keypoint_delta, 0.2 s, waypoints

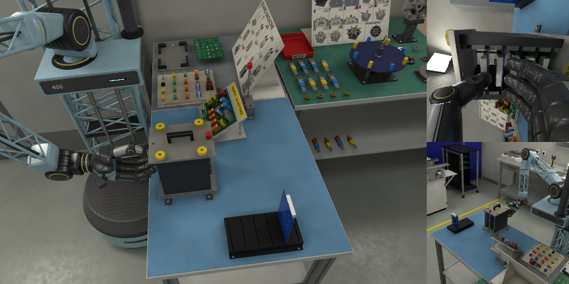R -242 787 633, 99 7 11, -7 100 -1, 21, tips 0 -23 176, 30 22 178, 0 21 178, -30 22 178. Base. Camera 928, -3 75 66, 100 4 0

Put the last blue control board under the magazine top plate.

R508500501501496499500505499i500500500m500500500r500500500
